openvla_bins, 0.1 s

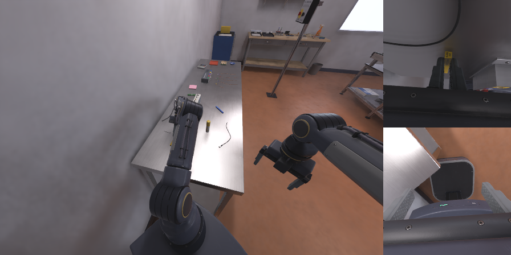R 286 160 449, 0 71 71, 66 53 -53, 110. L -108 50 849, -20 98 4, 96 21 -21, 9. Base. Camera 1557, 0 -71 -71

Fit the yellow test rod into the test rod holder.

128 128 128 128 128 128 255 128 122 122 128 128 128 0 128 128 128
